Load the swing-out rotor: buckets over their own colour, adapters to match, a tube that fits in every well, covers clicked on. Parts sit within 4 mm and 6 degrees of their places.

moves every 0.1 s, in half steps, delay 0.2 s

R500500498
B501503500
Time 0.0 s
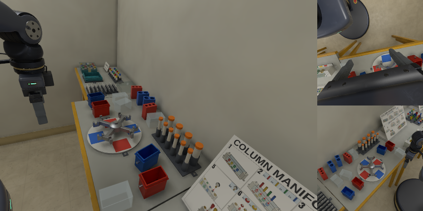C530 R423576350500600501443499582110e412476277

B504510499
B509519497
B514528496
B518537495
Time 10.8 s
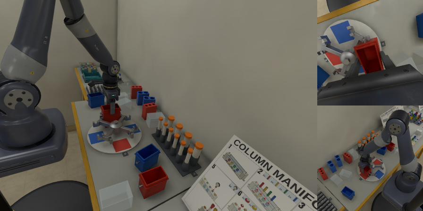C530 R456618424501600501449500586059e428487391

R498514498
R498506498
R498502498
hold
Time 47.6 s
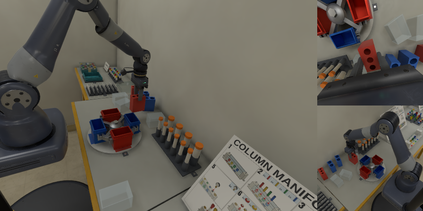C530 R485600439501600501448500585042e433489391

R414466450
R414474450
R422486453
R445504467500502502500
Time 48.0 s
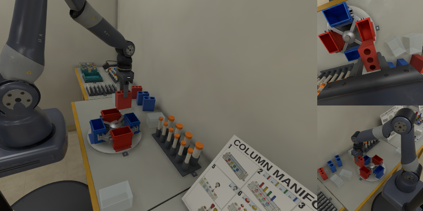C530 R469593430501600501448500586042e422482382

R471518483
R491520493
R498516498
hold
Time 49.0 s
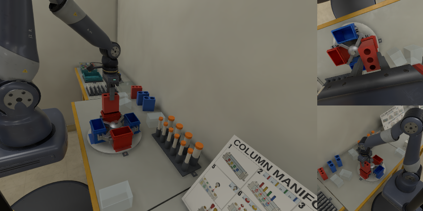C530 R456596423500600501449499586042e416479377

R500510500
R500514498
R500522498
R500532498
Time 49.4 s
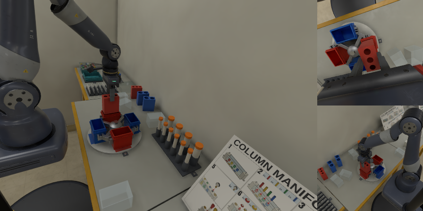C530 R456599423500600501448499586042e417480379

R500546498
R500556498
R498556498
R498546498
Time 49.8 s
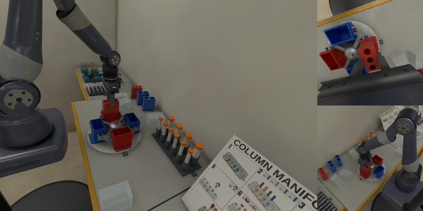C530 R456607423500600501448499586042e421482383

R500532498
R500518498
R500510498
R500504500
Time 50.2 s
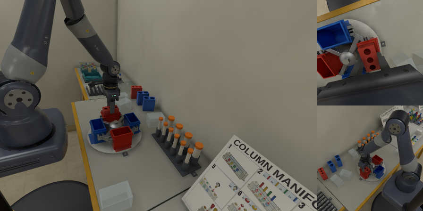C530 R456617423500600501448499586042e427486390

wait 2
R498500498
hold
R498500498500500500511
R500500498
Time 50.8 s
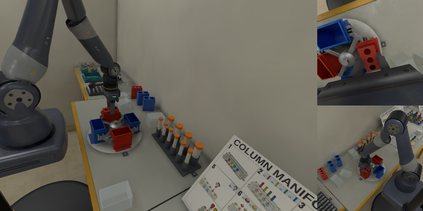C530 R456618424500600501448500586042e427486391

hold
hold
hold
hold
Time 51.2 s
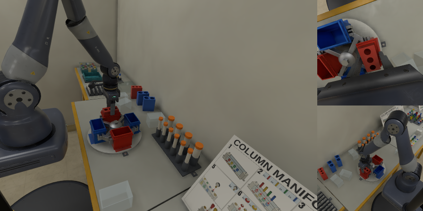C530 R456618424501600501448500586053e427486391

R500476498
R500454500
R507454513502502498500
R517468532502506496505
R533482557502506496500
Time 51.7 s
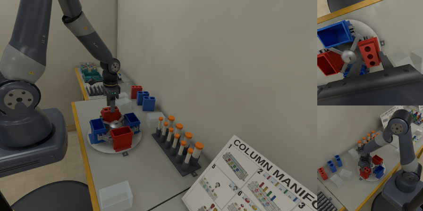C530 R457611425501600501449499586053e424484387

R545492578502506496500
R550500589502506496500
R548502589502506496500
R550502589502506496500
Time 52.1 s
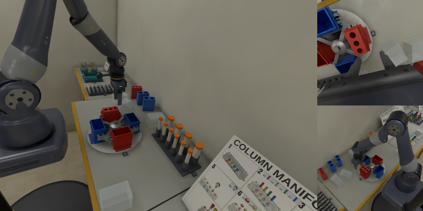C530 R465608440504600503453499588058e427488394

R550504591503506494500
R550506591503506494500
R550506589502506496500
R550506589504506496500
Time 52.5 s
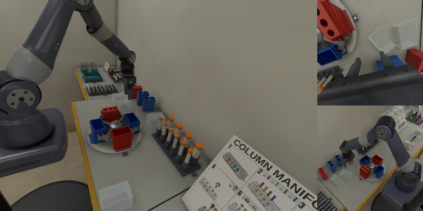C530 R476609460507600503457500590058e433497406

R548506587505506494500
R548508587503508494500
R546510585502506496500
R538510568502506496500
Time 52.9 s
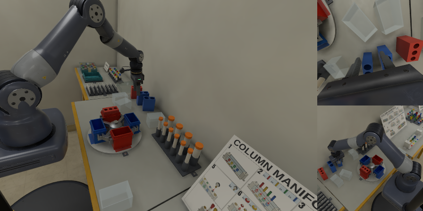C530 R486611477510599504461500592058e438506414

R527508551503506494500
R517506530
R509504513502502498500
R504502502
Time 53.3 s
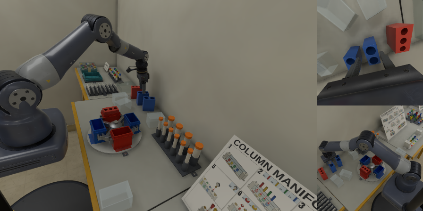C530 R493614492513599505465500594058e443521424

hold
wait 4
R498496496
hold
hold
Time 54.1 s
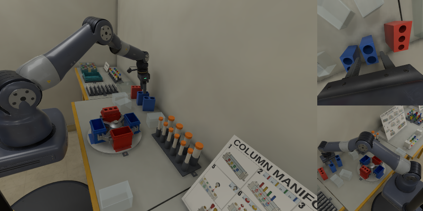C530 R494614492513599505466500594058e443522424

hold
R500508496502500498500
R500518496
R500522498
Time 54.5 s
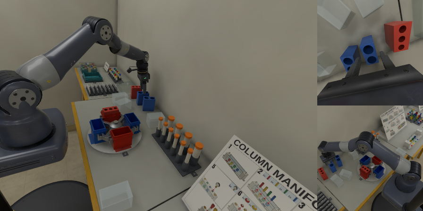C530 R494615492514599506466499594058e443522424

R500522498
R498516498
R498508498
hold
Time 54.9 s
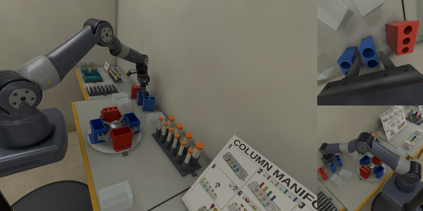C530 R494620492514599506466499594058e443524425

hold
R500498496500500500479
hold
hold
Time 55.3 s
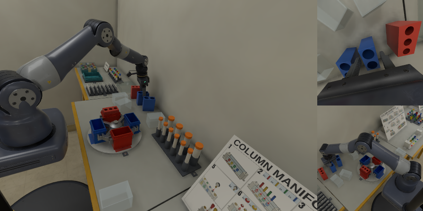C530 R494620492514599506466499594058e443524425

hold
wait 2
R498498498500500500494
hold
hold
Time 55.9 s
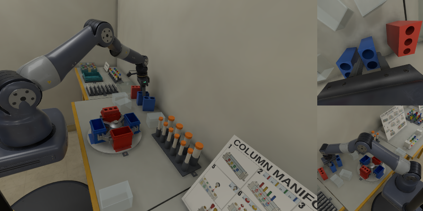C530 R494620492514599506466499594042e444524426

hold
hold
R500468498
R500436498
R500408498
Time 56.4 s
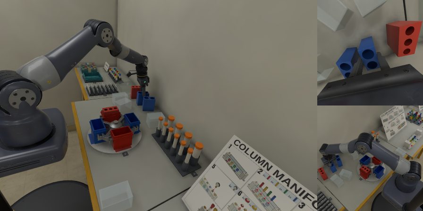C530 R494618492514599505466500594042e443523425

R498402496502502500500
R495420488500510500500
R490444475500518500500
R485466466500524500500
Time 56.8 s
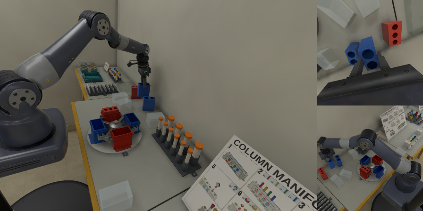C530 R493600491514599506469499595042e441515421

R482474456500528500500
R472478435500530500500
R462478414500532500500
R455480399500534500500
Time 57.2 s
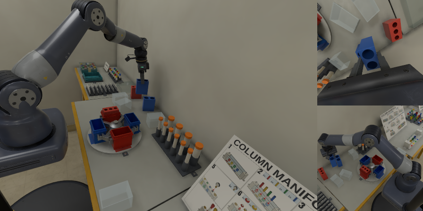C530 R490595484514599503485499599042e438509417

R453484397500534500500
R451486395500536500500
R453488395498536502500
R452492393498536502500
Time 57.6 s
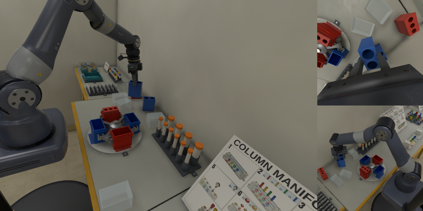C530 R479591461515599500514498599042e428491400

R453494395500534500500
R452494393500536500500
R453494395500536500500
R451496395498536500500
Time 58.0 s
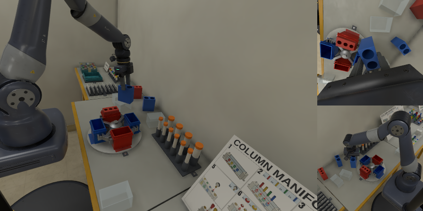C530 R471590441514599496536498593042e422484389

R451496395498534502500
R453498397500534502500
R455500399500534500500
R456500408498532500500
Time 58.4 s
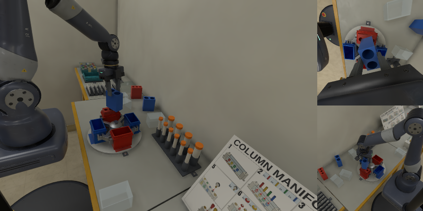C530 R459590416512599492562499578042e410477371

R463502420498530500500
R471504439500530500500
R480504454500532500500
R489510471498524500500
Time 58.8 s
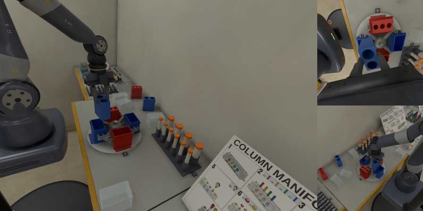C530 R451591398510599490579498561042e401476360

R492520481498516502500
R495522491
R500516498500502500500
hold
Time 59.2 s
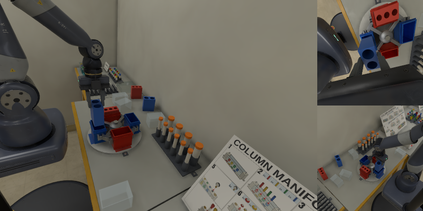C530 R449594394507599488586500550042e402476361

R500502500
hold
hold
hold
hold
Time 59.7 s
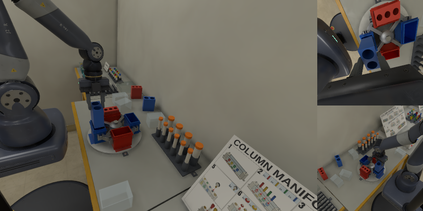C530 R449596394508599488586499550042e403476362

hold
R502500500
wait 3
R500502500
R500506502502500500500
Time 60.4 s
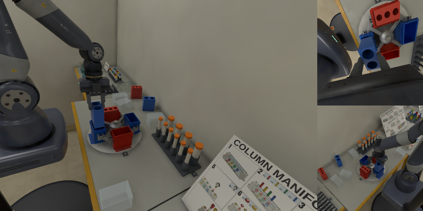C530 R449596394508599488586499550042e403476362

R500510502
R500516500
R500524498
R500532500
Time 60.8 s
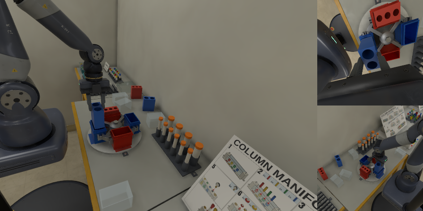C530 R449598395508599489586499550042e404476363

R500546500
R500556498
R500556498
R500546500
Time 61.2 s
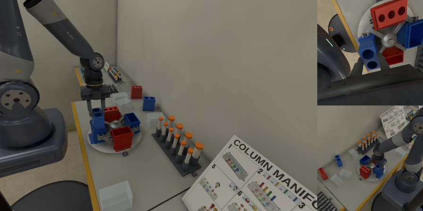C530 R449607395508599488586499550042e410477369

R498532498
R498520498
R500510498
R500506500
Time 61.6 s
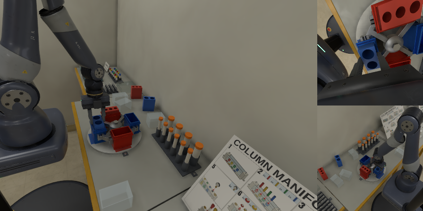C530 R449616395508599488586499550042e420480379

hold
hold
hold
R500500498500500500511
hold
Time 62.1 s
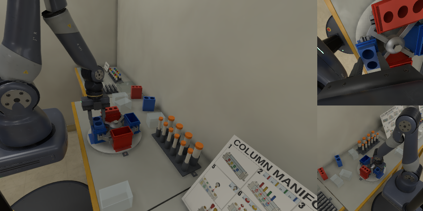C530 R449617395508599488586499550042e421481380

hold
hold
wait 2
R500476498
R502456500500498500500
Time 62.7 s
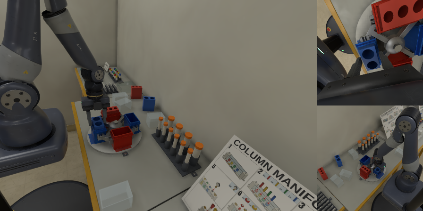C530 R449617395508599488586499550053e421481380

R509462509500490500500
R516480522500482500505
R523492530500476500500
R527496537500474500500
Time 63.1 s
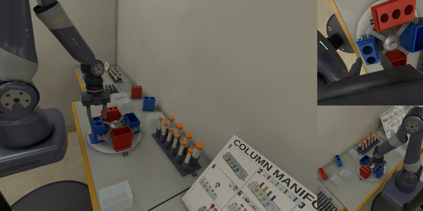C530 R450611396508599489584499554053e416479375

R541496556500472500500
R553496575500470500500
R561500584500470500500
R562500586502470500500
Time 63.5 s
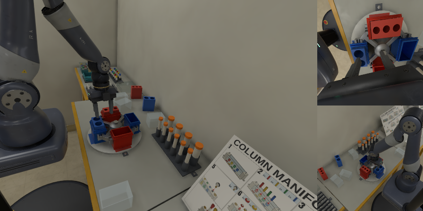C530 R456609405510599490573499568058e419480378

R564502588502468500500
R562502586500468500500
R562502586500468500500
R562502588502466498500
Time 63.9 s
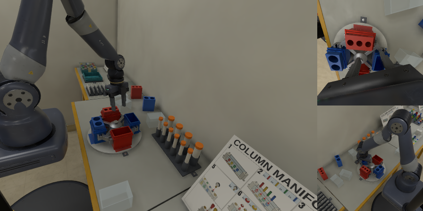C530 R471610426512599493553499585058e429487391

R560504586502468498500
R562504586502468500500
R564504588502468500500
R561504584500468500500
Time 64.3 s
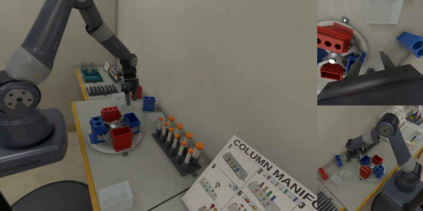C530 R485610445514599496531499595058e437496402

R559506584500468498500
R557506580502470498500
R546506563502472500500
R532504545502474500500
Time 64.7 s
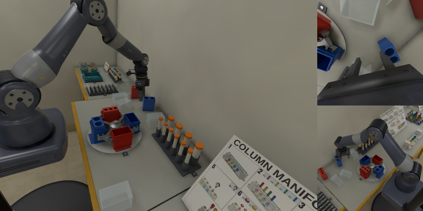C530 R496612462514599499510500599058e443505409

R521504530502478498500
R514504521500482498500
R511504513500486500500
R505504507500492500500
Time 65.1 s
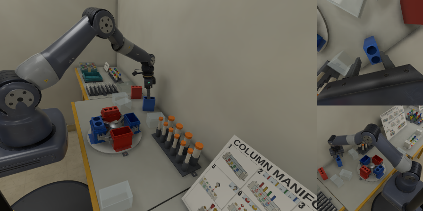C530 R504613473514599502489499599058e448515416

hold
hold
R500498498502500500500
hold
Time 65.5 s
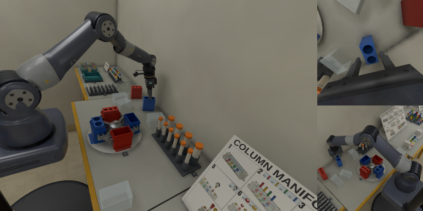C530 R505614475514599503484500599058e448517416

hold
R498498496
hold
R498502498
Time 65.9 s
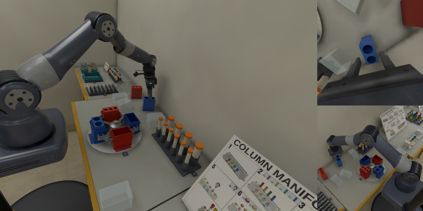C530 R506614475514599503484499599058e449517416

R498512498
R498520496
R498524496
R498520498
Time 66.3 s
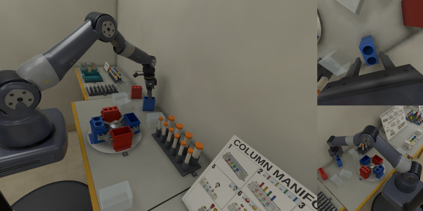C530 R505616475514599503484499599058e449517416

R498512498
R500504498
hold
hold
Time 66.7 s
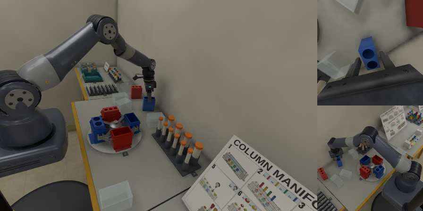C530 R505620475514599503484499599058e450519417

R498498498500500500479
hold
hold
hold
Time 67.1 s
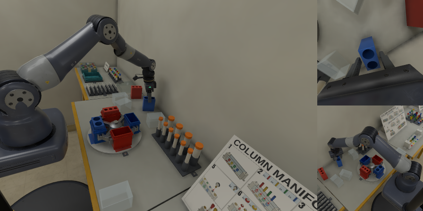C530 R505620475514599503484499599047e450519418

hold
hold
R500498496500500500494
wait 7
R498498498
hold
hold
R498470496
R498446496
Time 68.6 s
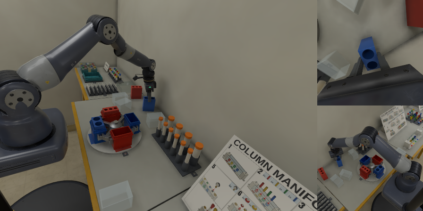C530 R505620475514599503484499599042e450519418

R499442494500504498500
R497458490500510500500
R493470483500518500500
R492478473500526500500
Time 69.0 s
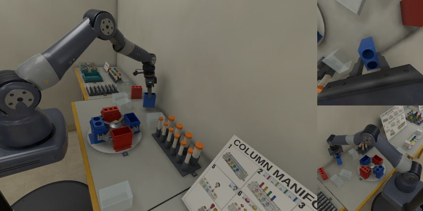C530 R505610474514599502487499599042e447514415

R488480459500530500500
R483476444500530500500
R478472434500532500500
R475470427500534500500
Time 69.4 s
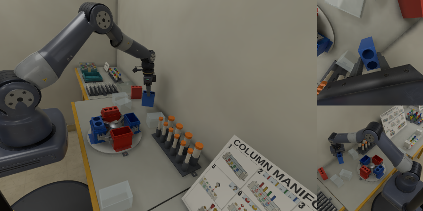C530 R503606466514599500508499600042e445508410

R475470423500536500500
R475470423500536500500
R475470423500536500500
R473470423500536500500
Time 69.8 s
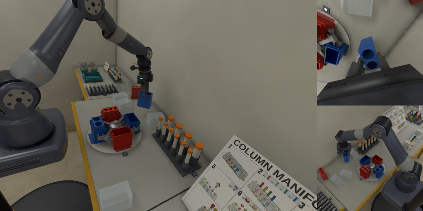C530 R498600450514599496534499594042e440497401

R475472423500536500500
R475474423500536502500
R475476425500536502500
R475478427498536500500
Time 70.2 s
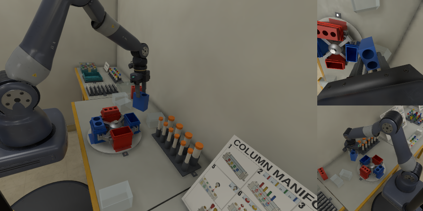C530 R492595434512599493558499582042e434489390

R476482434498532500500
R479488444500530500500
R486492457500530500500
R491498469500528500500
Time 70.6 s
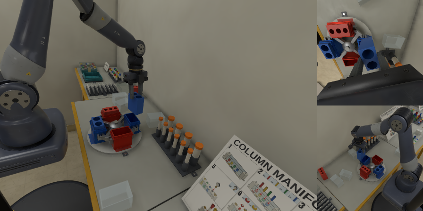C530 R487591420510599490576499565042e428484382

R494508481500520500500
R495518488500512500500
R497520494
R498514498500502500500
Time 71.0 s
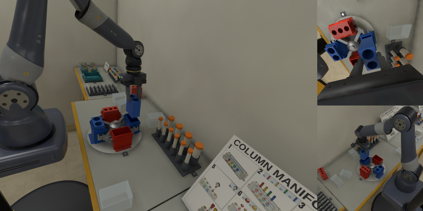C530 R486592416508599489585499553042e428483381

R500506500
hold
hold
hold
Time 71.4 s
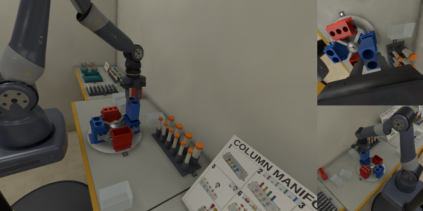C530 R486595415508599489586499551042e429484382

hold
hold
R500500500
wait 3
R500502498
R500506498
R500510498
